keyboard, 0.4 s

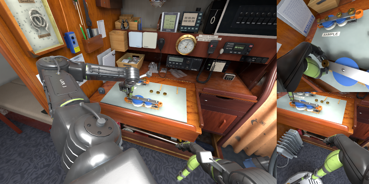R 155 464 165, -51 86 5, 29 12 95, 96, tips 15 -12 123, 21 106 124, 4 106 125, -13 107 122, -28 104 102. L -58 455 547, 1 100 0, 43 0 -90, 22, tips 14 -28 125, 24 -65 125, 6 -65 125, -10 -40 66, -21 -39 59. Base. Head 59 38. Camera 528, 0 62 78, 100 0 0

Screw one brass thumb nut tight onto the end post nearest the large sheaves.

L> e30 x19 thumb 1 -13 -4 index -1 8 -2 middle 0 7 -3 ring 0 0 -4 little 0 0 -3
